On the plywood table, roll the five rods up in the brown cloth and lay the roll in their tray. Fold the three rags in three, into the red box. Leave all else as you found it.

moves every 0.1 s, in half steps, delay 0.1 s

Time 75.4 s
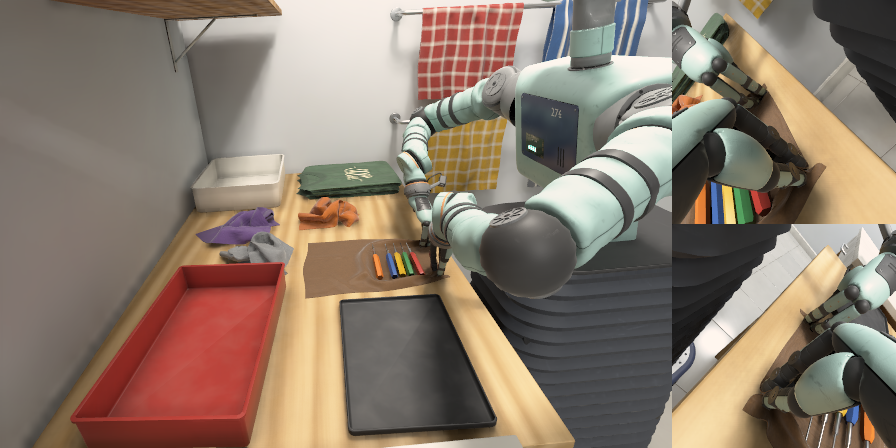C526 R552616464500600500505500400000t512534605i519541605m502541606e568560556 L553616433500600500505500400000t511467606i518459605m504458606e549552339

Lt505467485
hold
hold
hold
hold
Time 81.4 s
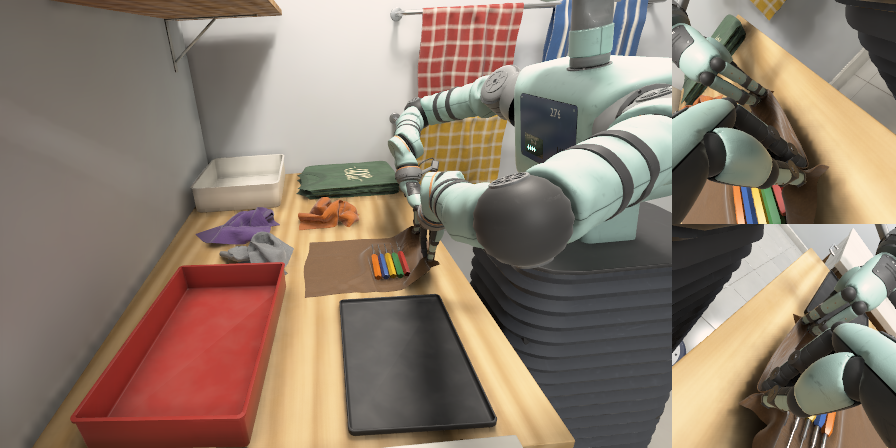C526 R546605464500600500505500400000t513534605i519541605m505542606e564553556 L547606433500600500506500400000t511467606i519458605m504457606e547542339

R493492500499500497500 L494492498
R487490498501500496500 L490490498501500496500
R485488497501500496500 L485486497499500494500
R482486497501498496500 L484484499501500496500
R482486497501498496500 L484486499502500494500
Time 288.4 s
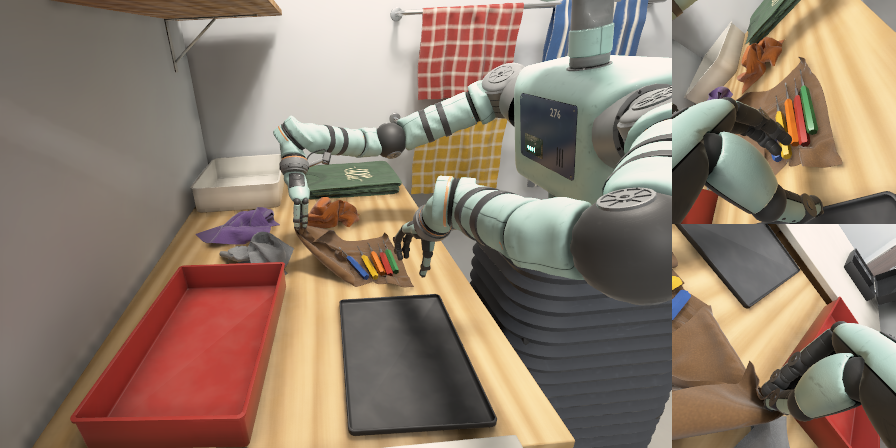C526 R479592448495600499509499400000t510533605i518539604m503542606e536561510 L535599413494600508543509410051t512492604i518429605m503429605e564540319

L518496459509488501500
L512498476504494501500
L503498492502498501500
hold
hold
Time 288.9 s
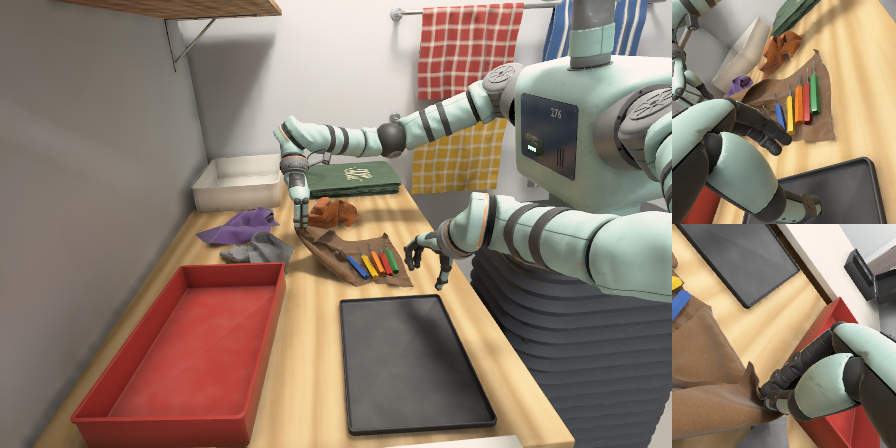C526 R479592448495600499509500400000t510533605i518539604m503542606e536561509 L539599403491599515551517415051t512492604i518429605m503429605e577538310

hold
hold
hold
L502498504
hold
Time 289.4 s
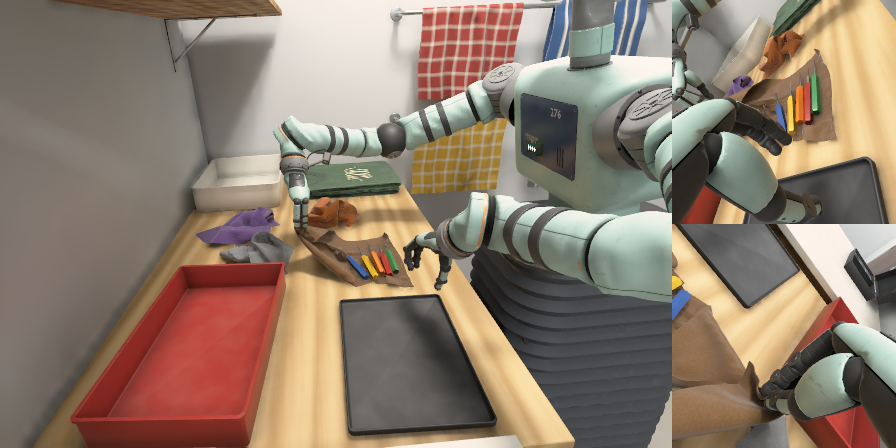C526 R479592448495600499509500400000t510533605i518539604m503542606e536561509 L539599403491599514551517415051t512492604i518429605m503429605e577538310

hold
hold
L503496502
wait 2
L491496513500504500500t500497500i500502500m500502500
L479496527498508499500t500492500i500508500m500508500
L469496542498512499500t500488500i500512500m500512500
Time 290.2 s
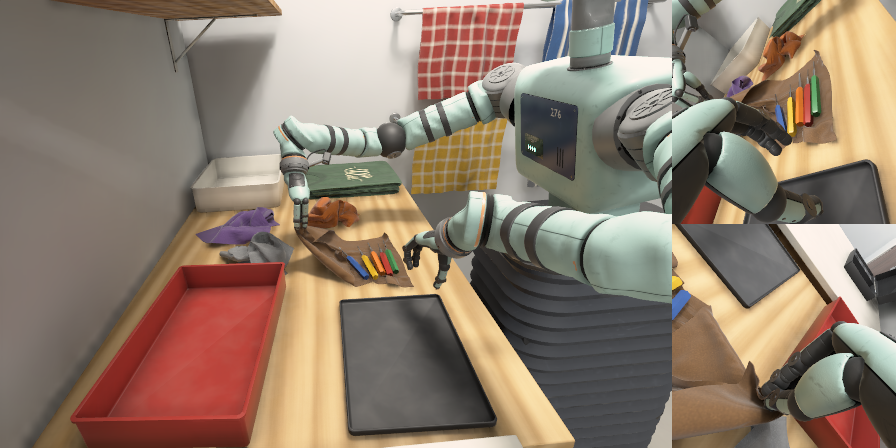C526 R479592448495600499509500400000t510533605i518539604m503542606e536561509 L538599404491599515549517415050t512492604i518429605m503429605e576539311

L462494551497516501500t501493500i500504500m500502500
L458492554496516499500t501500500i500501500m500501500
L458492554496516499500t500498500i500503500m500503500
L458494554498516499500t500494499i500506499m500504499
L458494554498516499500t501483496i499512497m500506498
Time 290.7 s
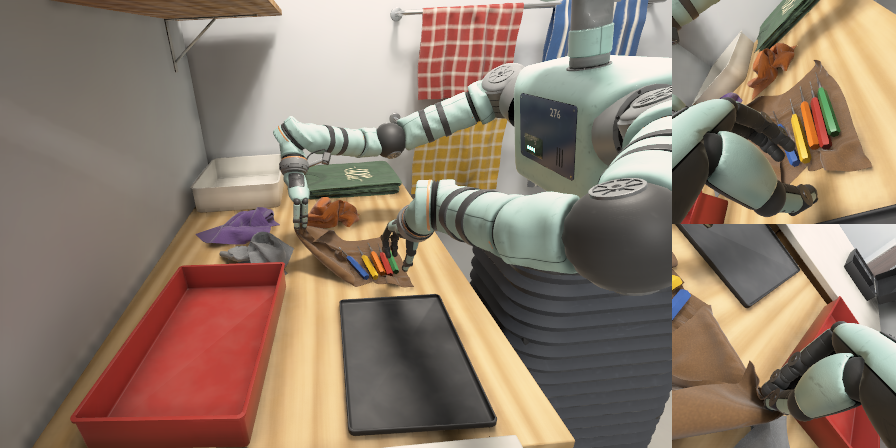C526 R478592448495600499509500400000t510533605i518539604m503542606e536561509 L527598417494599512537513408033t513484604i518438605m503437605e559538323

L459492552497516501500t500498500i500501500m500502500
L459492552497516501500t500496499i500503500m500502500
L458492554497516501500t499507502i500495502m500499501
L458494554497516501500i500497501
L459498552497516501500
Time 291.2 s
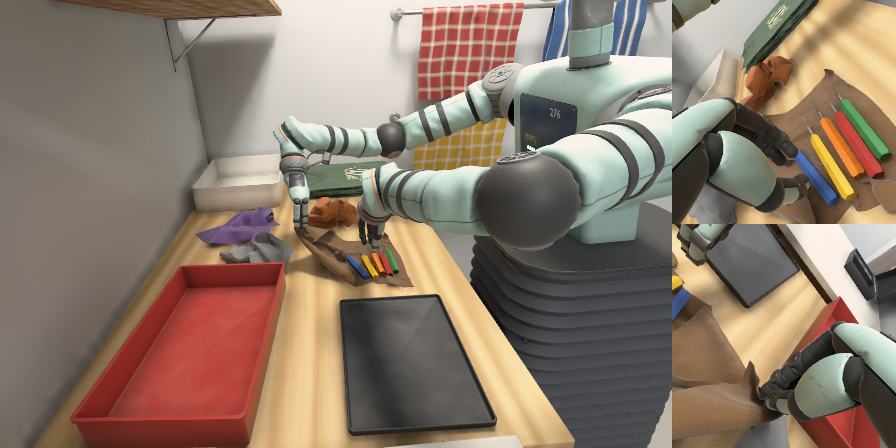C526 R478592448495600499509500400000t510533605i518539604m503542606e536561510 L514597432498599510522510403019t513475603i518444605m504442605e546536340

L459506549497516501500
L459518545496514499500
L463528540494510501500
L471524528496506502500
L481518516498504503500
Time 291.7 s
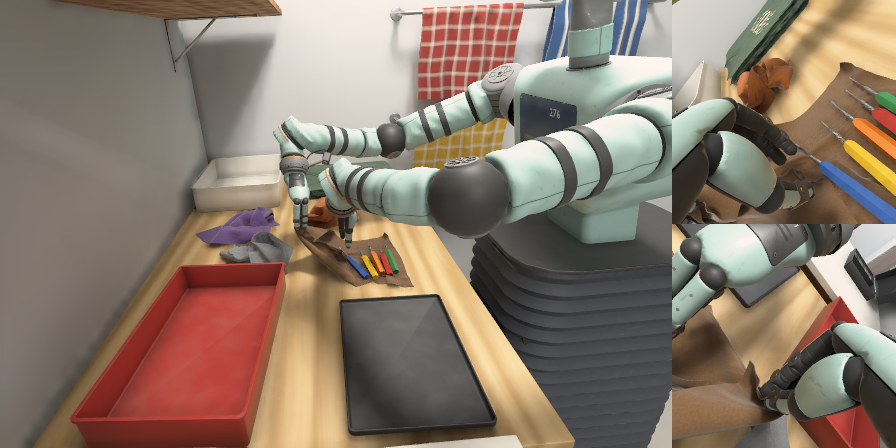C526 R478592448495600499509500400000t510533605i518539604m503542606e536561510 L502601445500600506508506400026t512480605i518442606m503441605e539543359

L493508507499502502500
hold
hold
hold
hold
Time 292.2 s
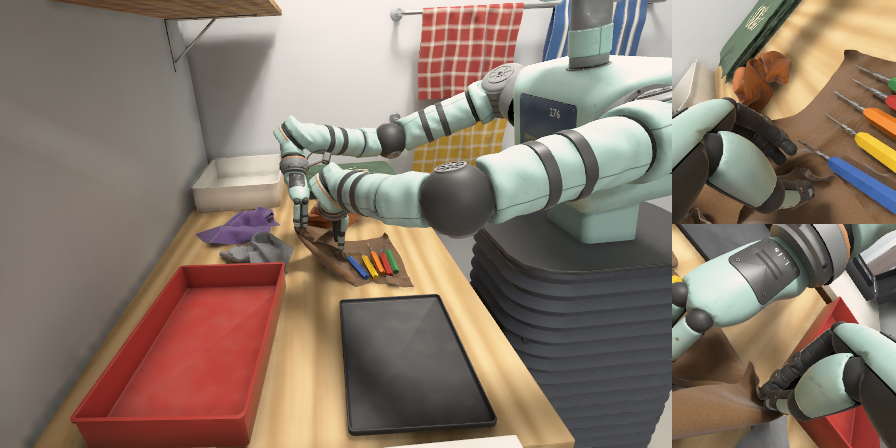C526 R479592448495600499509499400000t510533605i518539604m503542606e536561510 L500604448500600505505505400026t512480605i518441606m503441605e538546363

hold
L501498498
hold
hold
L504496498
hold
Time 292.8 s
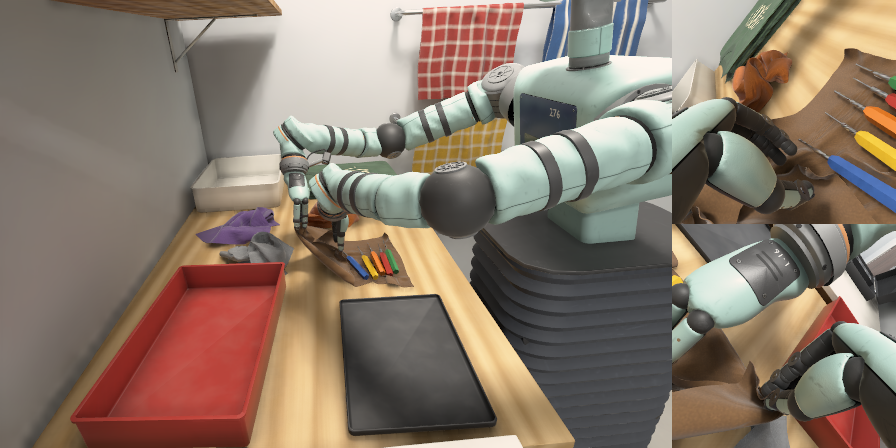C526 R478592448495600499509499400000t510533605i518539604m503542606e536561510 L499604448500600505505505400026t512480605i518441606m503441605e538546363

hold
L503502499
L502508501
L502512501
L503516499
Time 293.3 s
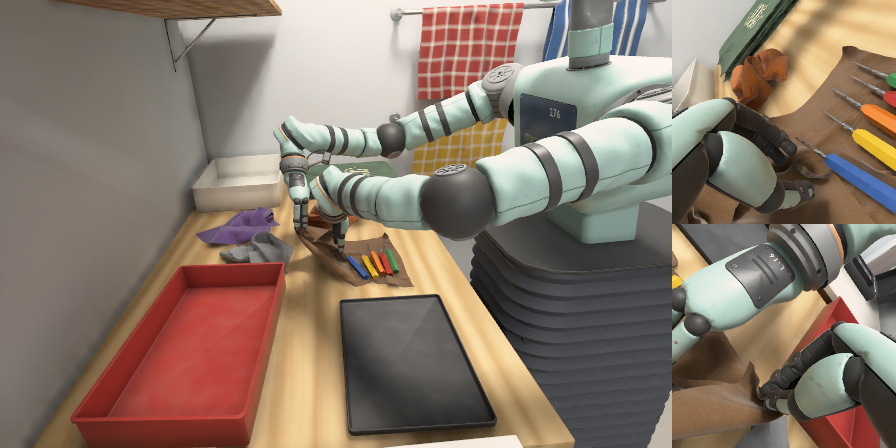C526 R478592448495600499509499400000t510533605i518539604m503542606e536561510 L499606448500600505505505400026t512480605i518441606m503441605e539547363

L503518499e502510508
L502518501
L502518501
L503518499
L503512499
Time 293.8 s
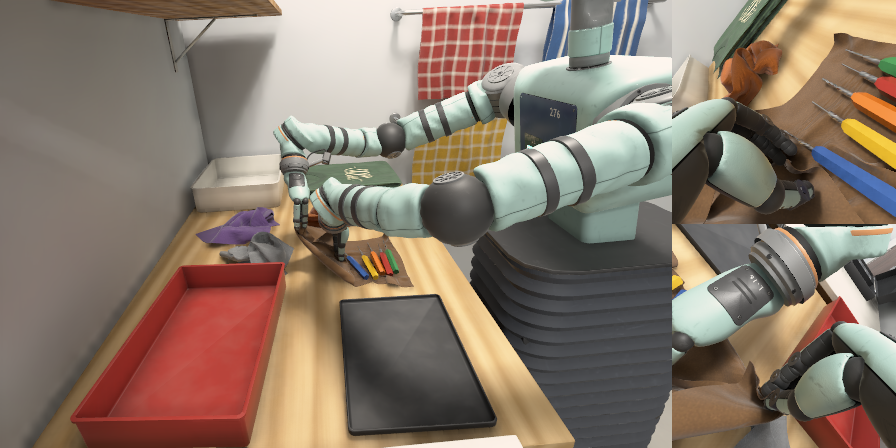C526 R478592448495600499509499400000t510533605i518539604m503542606e536561510 L499612448500600505505505400026t512480605i518441606m503441605e539550365

L503506499
L503502499
hold
hold
hold
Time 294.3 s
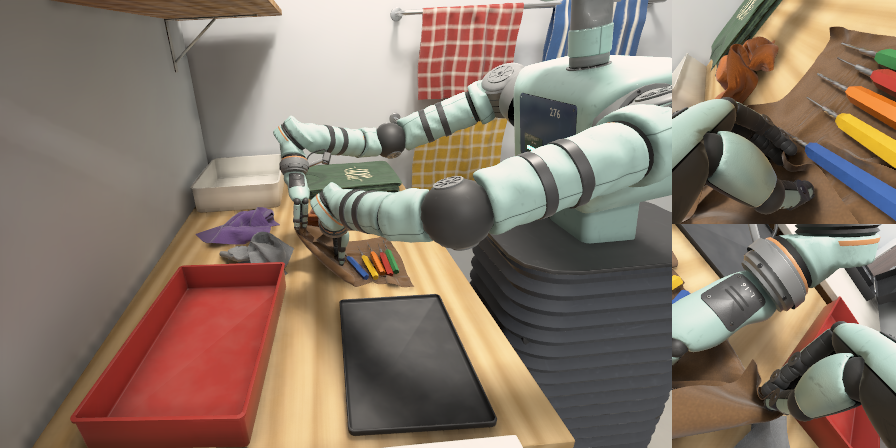C526 R478592448495600499509499400000t510533605i518539604m503542606e536561510 L499614448500600505505505400026t512480605i518441606m503441605e539551365

Lt500497500i500503500m500502500
Lt500494500i500506500m500504500
Li500506500m500504500
Lt500495500i500506500m500505500
Lt500495500i500506500m500505500
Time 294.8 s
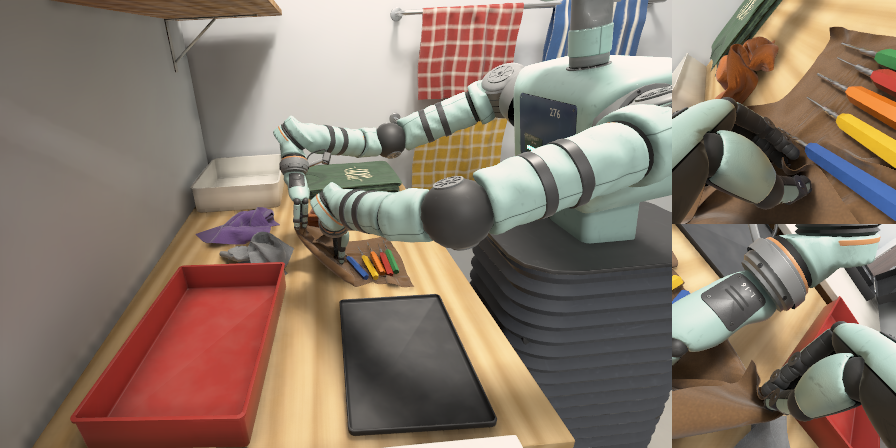C526 R478592448495600499509499400000t510533605i518539604m503542606e536561510 L499613448500600505505505400016t513475605i518447606m504445605e539551365

Li500506500m500505500
Lt500495500i500507500m500505500
Lt500495500i500507500m500505500
Lt500495500i500507499m500505500
Lt500495500i500507498m500505500
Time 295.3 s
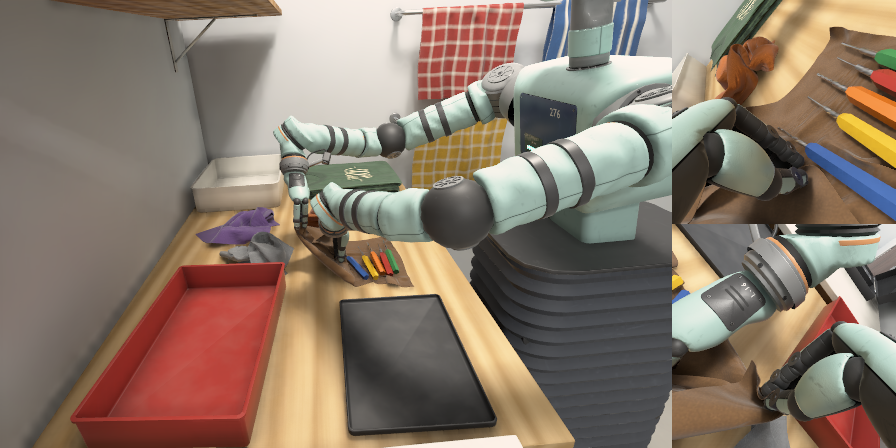C526 R478592448495600499509499400000t510533605i518539604m503542606e536561510 L499613448500600505505505400001t513468605i518456606m504453605e539551365

Lt500494500m500505500
Lt500493500m500505500
Lt501492499m500505500
Lt501491498i499504499m500502499
Lt502480493i498511495m501507496
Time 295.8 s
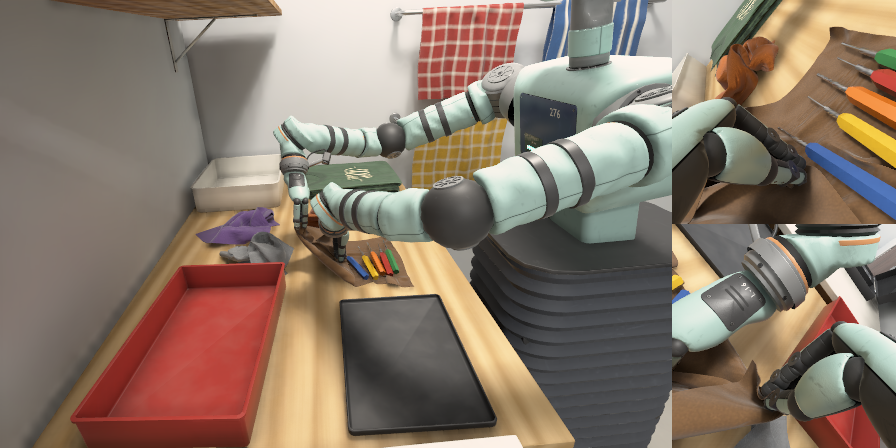C526 R478592448495600499509499400000t510533605i518539604m503542606e536561510 L499613448500600505505505400000t512466606i518459605m503457607e539551365

Lt504471487i497518491m501510494
Lt505468484i497520489m501512493
Lm500512494
Lt505472486
hold
